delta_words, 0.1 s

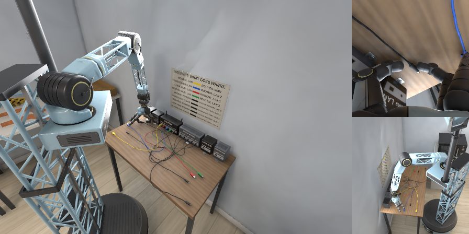R -251 872 1201, -3 100 -2, -98 -3 -17, 29, tips 0 -27 157, 30 124 157, 0 25 160, -30 124 157. Base. Camera 881, 3 55 83, 100 -5 0

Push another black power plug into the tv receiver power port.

R left 1 down 2 near 1 tipaway 0 open 1t500499500i500500500m500500500r500500500 B500500500
